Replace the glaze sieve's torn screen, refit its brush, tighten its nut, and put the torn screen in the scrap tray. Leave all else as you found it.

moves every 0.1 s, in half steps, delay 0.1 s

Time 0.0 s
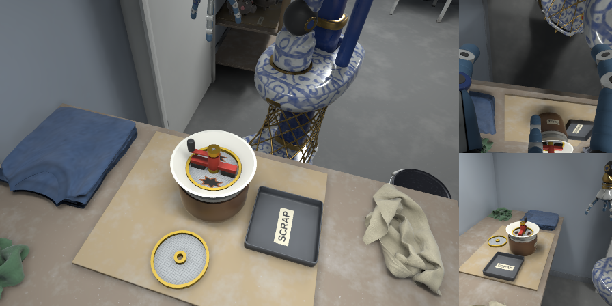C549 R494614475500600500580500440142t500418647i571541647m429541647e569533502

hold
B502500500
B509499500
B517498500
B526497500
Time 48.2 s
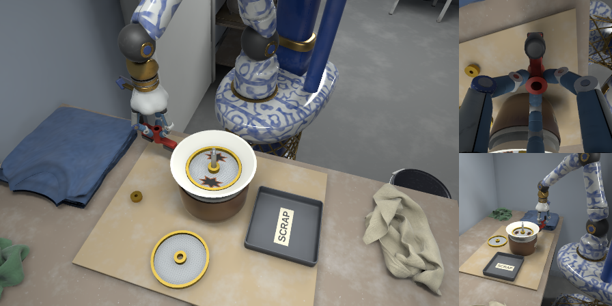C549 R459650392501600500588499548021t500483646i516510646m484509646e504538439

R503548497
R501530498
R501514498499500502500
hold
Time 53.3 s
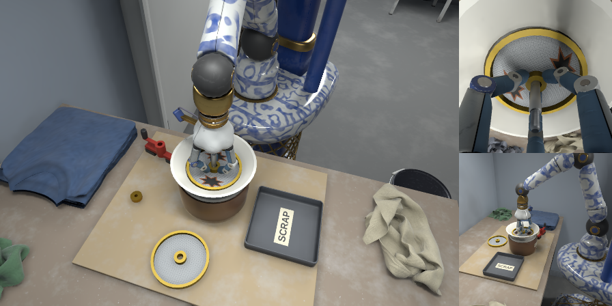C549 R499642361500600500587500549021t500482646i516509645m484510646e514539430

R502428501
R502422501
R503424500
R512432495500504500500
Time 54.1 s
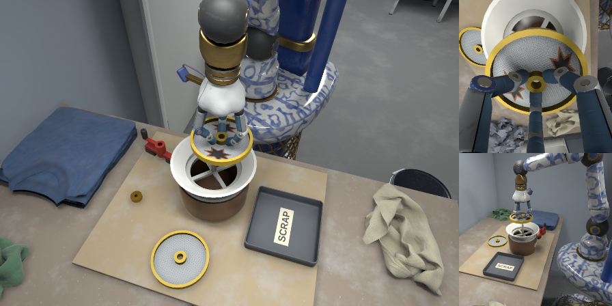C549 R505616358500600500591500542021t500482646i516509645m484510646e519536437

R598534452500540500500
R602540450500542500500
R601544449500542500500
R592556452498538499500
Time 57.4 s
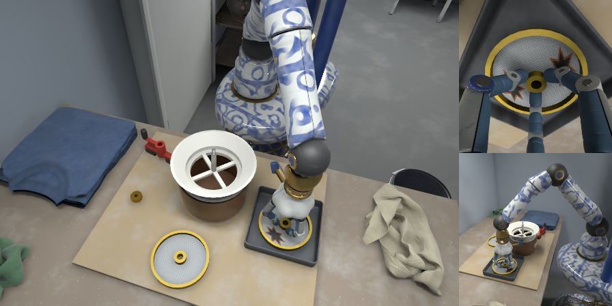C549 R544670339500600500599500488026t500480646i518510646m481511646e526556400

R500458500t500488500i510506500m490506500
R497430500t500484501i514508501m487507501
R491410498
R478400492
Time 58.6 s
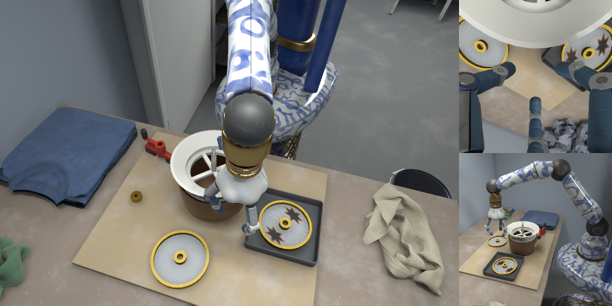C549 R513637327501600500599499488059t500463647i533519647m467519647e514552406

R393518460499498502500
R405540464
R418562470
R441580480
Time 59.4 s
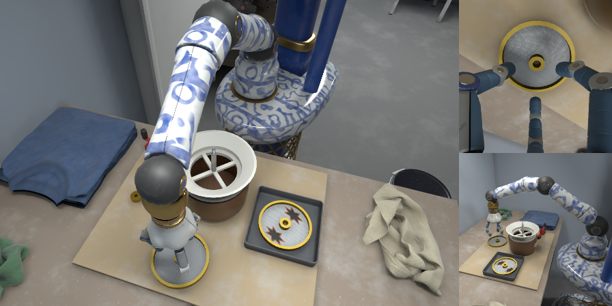C549 R482659315500600500599500489059t500463647i533519647m467519647e499574392

R502508501500500500500
hold
hold
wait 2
R500514503t500506500i495497500m505497500
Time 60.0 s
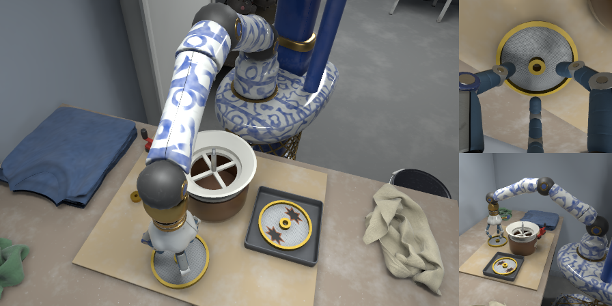C549 R482661315500600500599500489059t500463647i533519647m467519647e499575392

R502530507t500512500i490494500m510494500
R502538507t500513500i490494500m511494500
R502536504t500513500i489494500m511494500
R500528503t500506500i490494500m510495500
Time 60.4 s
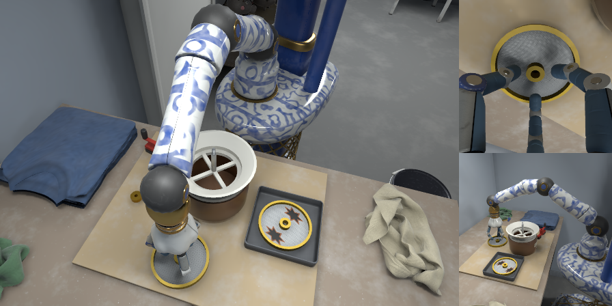C549 R482666316500600500599500489041t500472647i525515647m475514647e498575391

R500520500t500506500i495497500m505497500
Rt500501499
R500502500t500506498i495497497m506496497
Rt500509496i490494494m510494494
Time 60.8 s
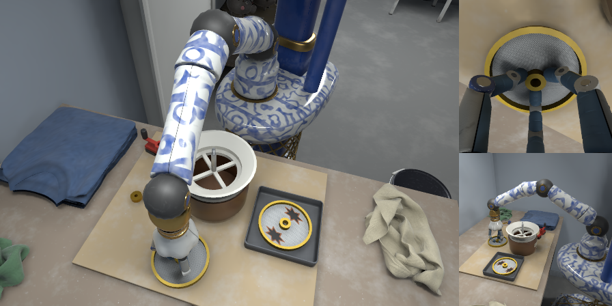C549 R482670316500600500599500489025t500480647i518510647m482510647e498577390

Rt500510496i489494494m511494494
Rt500510496i488493494m512493494
Rt500511495i487492493m513493493
hold
Ri486492493
R500496500t500511495m514493493
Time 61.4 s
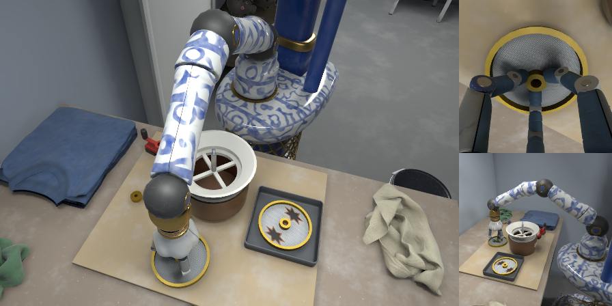C549 R482670316500600500599500489021t500482646i517510646m484509646e498577390

R500478500i485491492
R500456500t500512495
R500428503t500512494m515492492
R502406501i484490491
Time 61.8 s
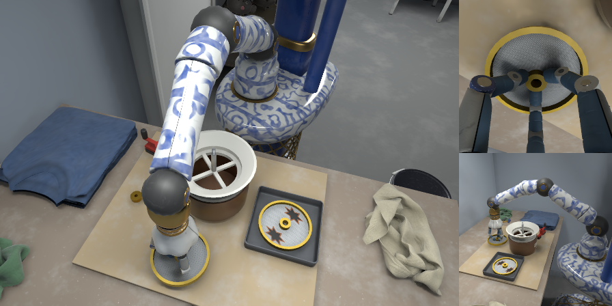C549 R482667316500600500599500489021t500482646i517510646m484509646e498575391

R502390501t500514493i482489489m517491490
R502382504i481489489m518490490
R506384518
R513390534
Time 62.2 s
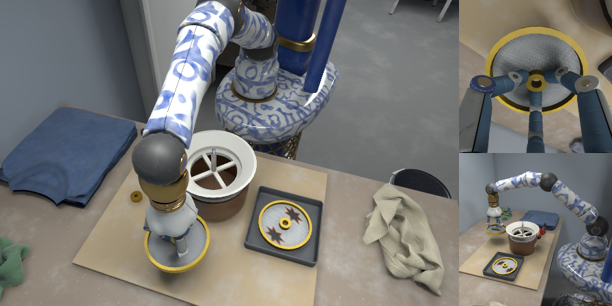C549 R482647317500600499599500489021t500482646i517510646m485509645e500568396

R524406559
R531426581
R537448599501498498500
R542464606
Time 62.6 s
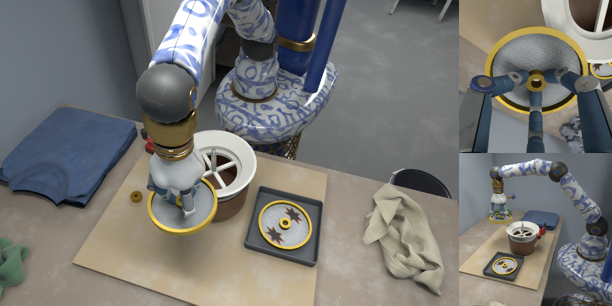C549 R487624328500600499599500489021t500482646i517510646m485509645e504553408

R542474608503498500500
R542478606
R536490591m518492490
R526506569
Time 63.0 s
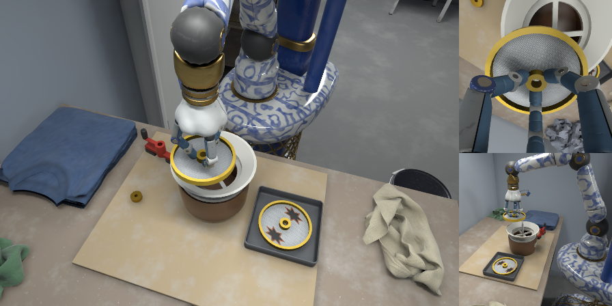C549 R495617351500600499600500490021t500482646i517510646m485509645e513539429

R516520540
R507524519
R502516507
hold
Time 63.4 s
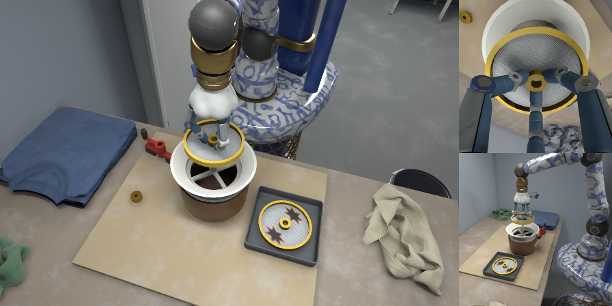C549 R499620361500600500600500490021t500482646i517510646m485510645e518536437

hold
hold
R509500484
R514500468
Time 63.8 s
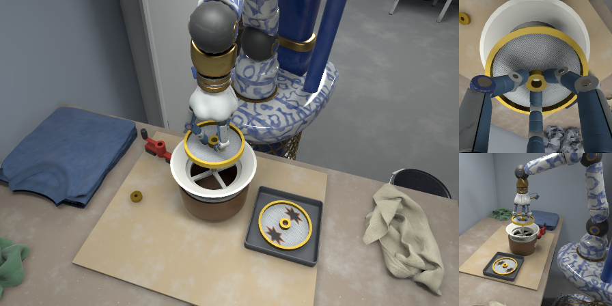C549 R499621361500600500600500490021t500482646i517510646m485510645e518536437

R520500454
R524500452
R521500460
R515500473
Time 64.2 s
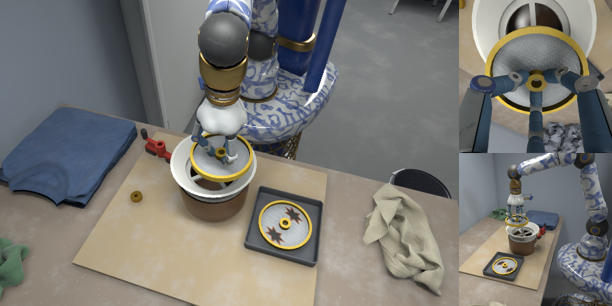C549 R504621351500600501600500490021t500482646i517510646m485510645e515538430

R506498487
hold
hold
hold
R507500485
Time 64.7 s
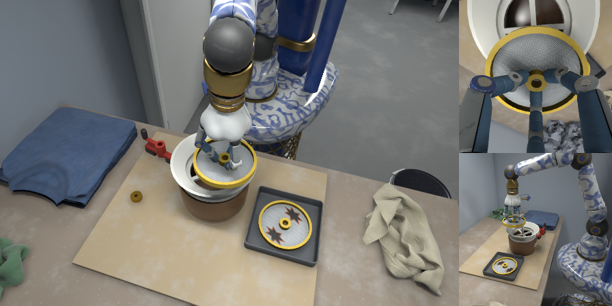C549 R505621349500600500600500490021t500482646i517510646m485510645e515540427

R514502470
R518504463
R520504464
R520504464
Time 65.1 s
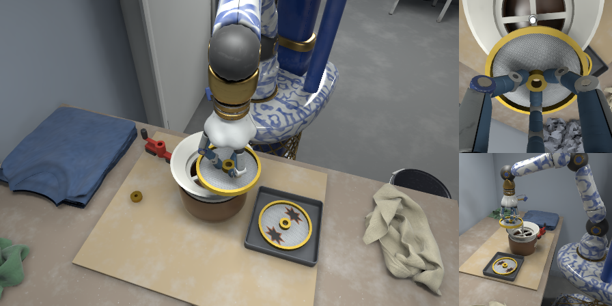C549 R508622344500600500600500490021t500482646i517510646m485510645e514542423

R518506466
R511516478
R504526493
R500532500e505502494
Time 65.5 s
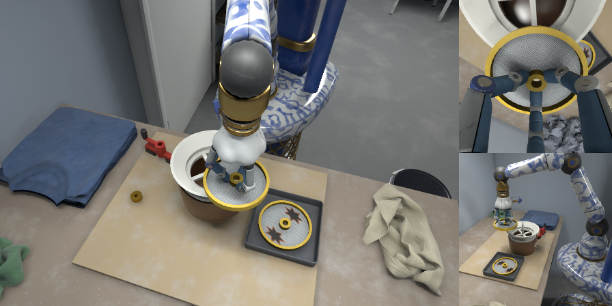C549 R511624337500600501600500490021t500482646i517510646m485510645e514545417

R499536502
R500544500
R500550500
R500554500
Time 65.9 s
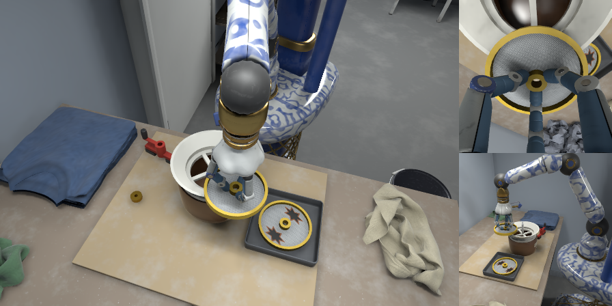C549 R511632337500600500600500490021t500482646i517510646m485510645e514546415

R502554501i482489490m517489490
R500564500
R498504493500500500500
hold
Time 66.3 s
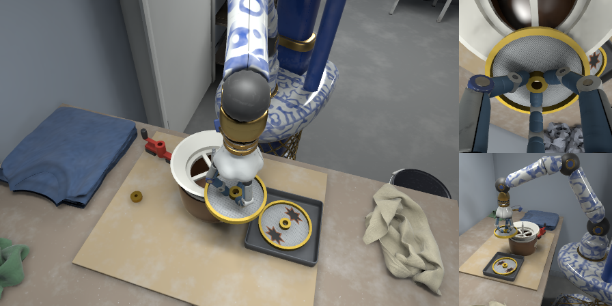C549 R511635337499600498600501490020t500483643i516511643m485510644e514546414

hold
R500506503
hold
hold
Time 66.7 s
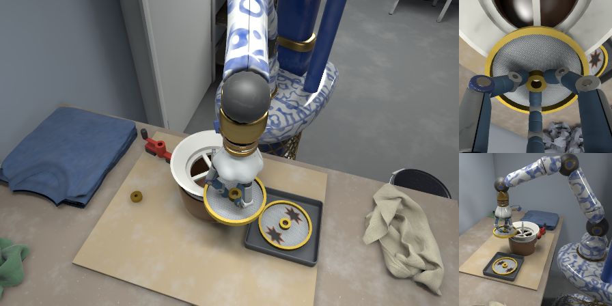C549 R511635336499600499600501490021t500483645i516510645m484509645e514546414

R500504500
R500502500
R500500500
R500498500
R500490500
R499470502501500498500
R495450509503500497500
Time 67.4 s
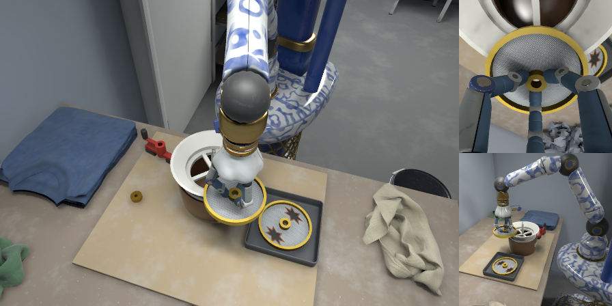C549 R511634336499600499600501490021t500482645i517510645m485509645e514546414

R487436528
R478436552
R464446580
R457464595
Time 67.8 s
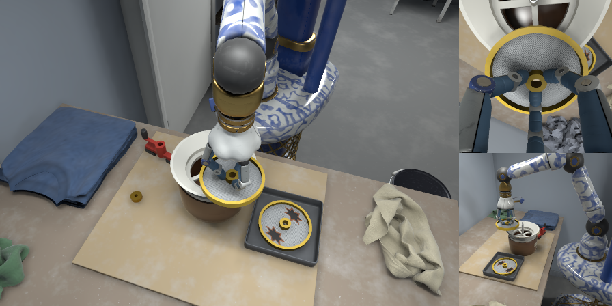C549 R508622342500600500600500490021t500482645i517510645m485509645e514542421

R459484586
R469502565
R482518537
R493522518
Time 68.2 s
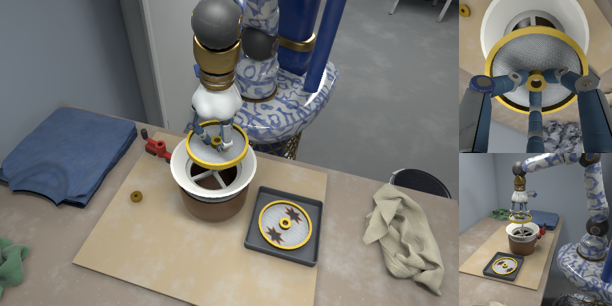C549 R500618359500600499600499490021t500482645i517510645m485509645e518536436

R499514504
hold
R500500500
hold
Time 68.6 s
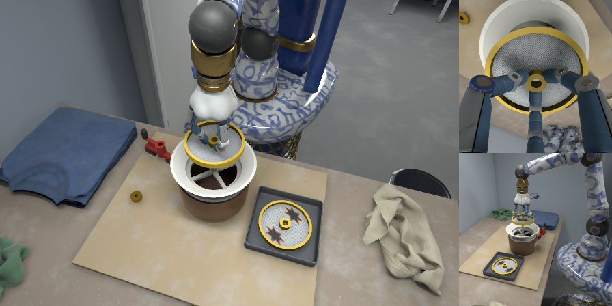C549 R499621361500600500600500490021t500482645i517510645m485509645e518536437

R498506499
R498518496
R498530493
R498536496
R500540500
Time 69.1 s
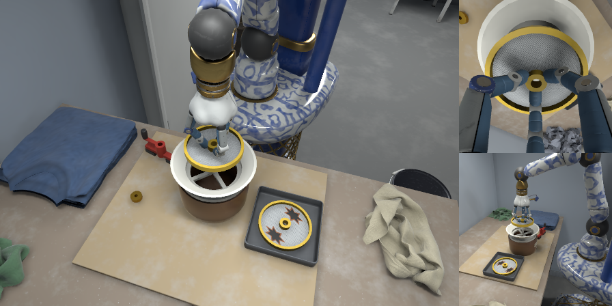C549 R499625360500600500600500490021t500482645i517510645m485509645e517536435

R500546500
R500554500
R500560500
R500554500
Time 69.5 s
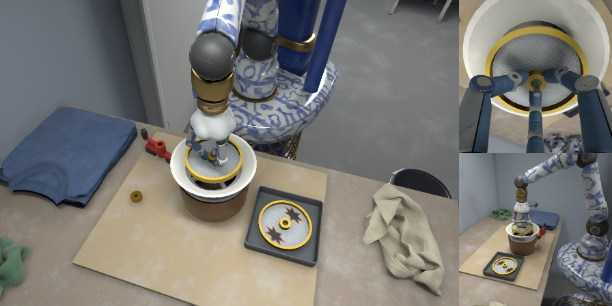C549 R499635360500600500600500490021t500482645i517510645m485509645e515538432

R500540500
R499524502
R499510502
hold
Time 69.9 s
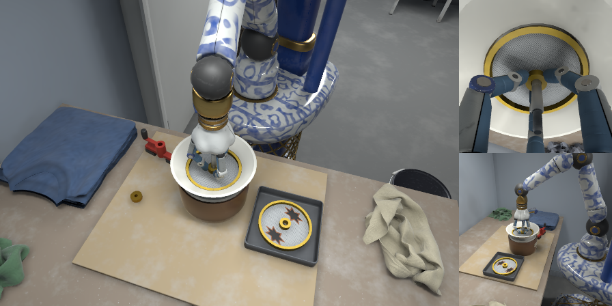C549 R499643360501600500600500490021t500482645i517510645m485509645e513539429

hold
R500502500t500509496i488493494m510494495
R500500500t500502499i498499499m502499499
Rt500499500i501500500m499500500
Rt500498500i501501500m499501500
R500498500t500498500i501501500m498501500
R500494500t500498500i502501500m498501500
R500478500t500492500i507504500m493504500
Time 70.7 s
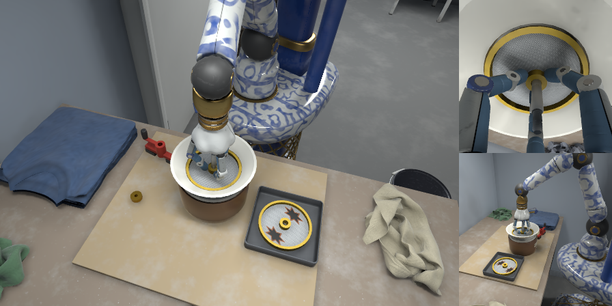C549 R499643360500600500600500490025t500480646i519511646m483510646e513539429

R499456502t500486501i512507501m488507501
R499428502t500485501i512507501m487508501
R500410500m490506501
R496416505500498500500t500495500
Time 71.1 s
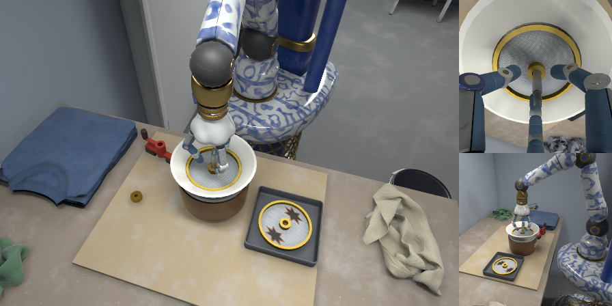C549 R499634360500600500600500490048t500468646i528516646m473516646e515538432

R487436513502494501500t500498500
R468466528503484500500
R447492544501476498500t500499500m499500500
R429512560500468500500
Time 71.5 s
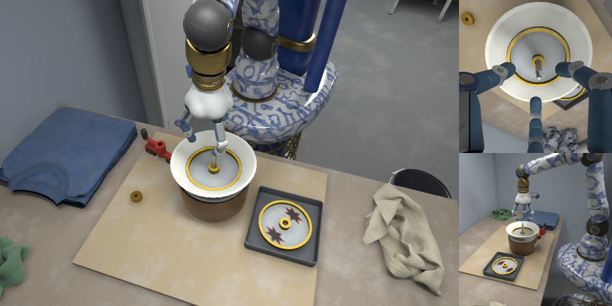C549 R496621363500600500600500496059t500463646i532519647m468519647e517536438

R414522571500464500500
R410528576500460500500
R410530576502460501500
R415542573502462501500
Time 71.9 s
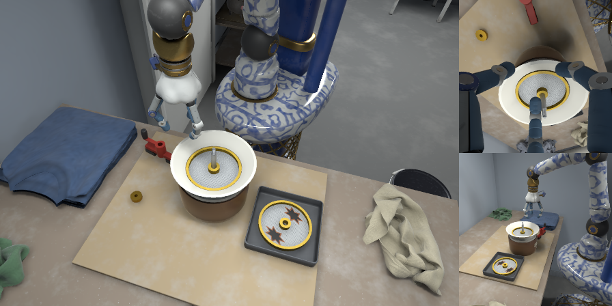C549 R478625377501600500598499521059t500462646i532519647m467519647e517535443

R425558565502466501500
R442574548500474500500
R463584532499482502500
R482574516500492503500
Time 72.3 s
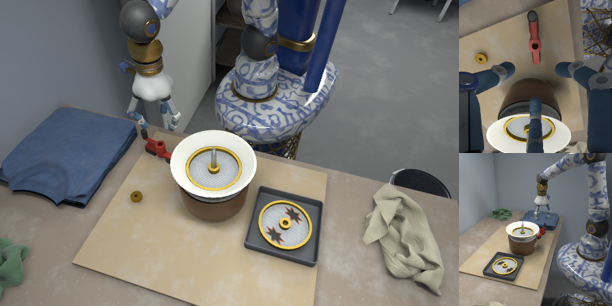C549 R463636390501600500590499544060t500462646i532519647m467519647e511536443

R495552506
R499526502
hold
hold
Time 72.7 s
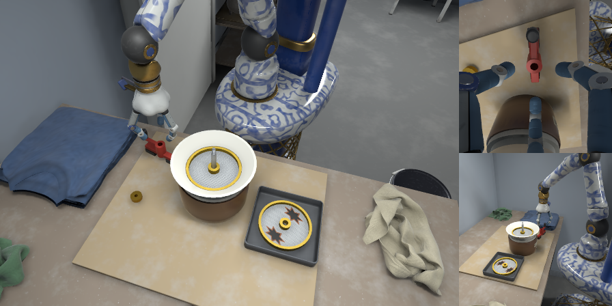C549 R460648393500600500588500547060t500462646i532519647m467519647e505538440

hold
R501520498500496500500t500503500i498499500m503498500
R500540497500494500500t500508500i493496500m507496500
R500552497t500512500i490494500m511494500
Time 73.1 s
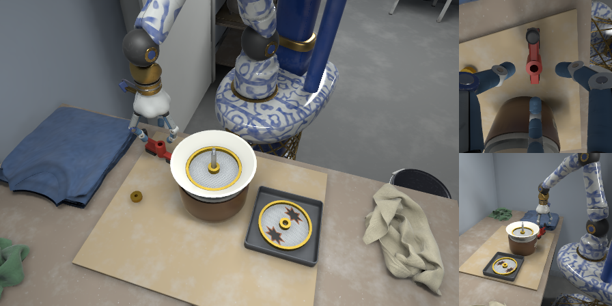C549 R460651392500600500587500549057t500463646i532518647m468518647e505538440

R500552500500498500500t500512500i490494500m511494500
R500540500t500512500i490494500m511494500
R498524499t500502499i497498499m504498499
R500510500t500508497i489493495m511493495
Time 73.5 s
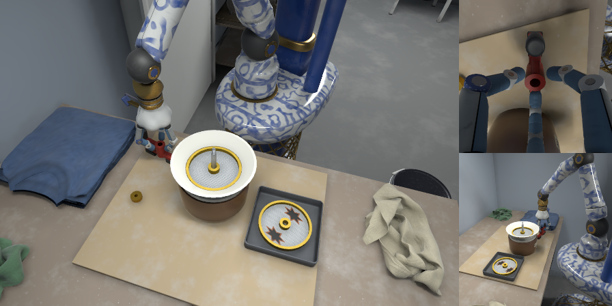C549 R460661392500600501587500550030t500478647i520512647m480511647e499541436

Rt500504500i497498500m503498500
Rt500504499i495497498m505497498
Rt500509496i488493494m513493494
Rt500516491i479488487m521487486
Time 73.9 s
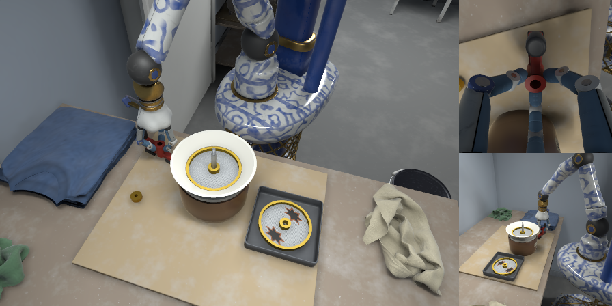C549 R460661392500600500587500550024t500480646i517510646m484510646e499541435

Rt500517491i479488487m521488486
Rt500516492m520488487
hold
R500496500
R500478500
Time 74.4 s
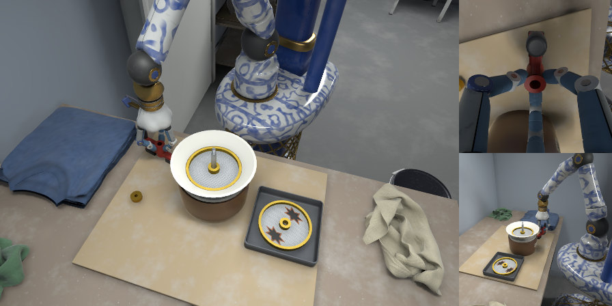C549 R460661392500600500587500550021t500481645i516509645m485509645e499541435

R500456500
R500424500
R501400498
R509386495500496500500
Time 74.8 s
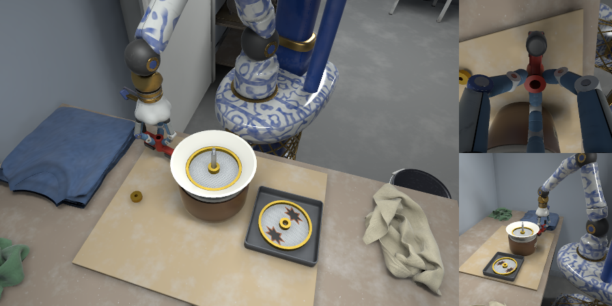C549 R460652392500600500587500550021t500481645i516509645m485509645e503539439

R517384486500494500500
R536390470501488498500
R554402454501482498500
R570422441501478498500
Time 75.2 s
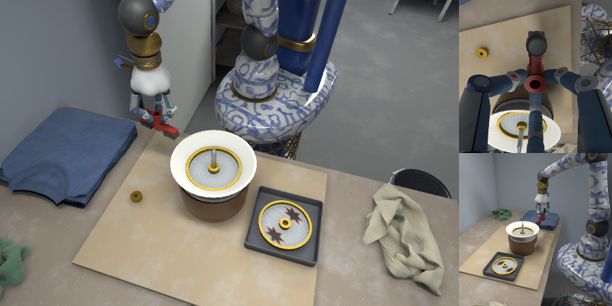C549 R464629389499600500584500554021t500481645i516509645m485509645e514535446

R581438435501474498500
R586448429500472500500
R586452429498472499500
R582458433500474497500
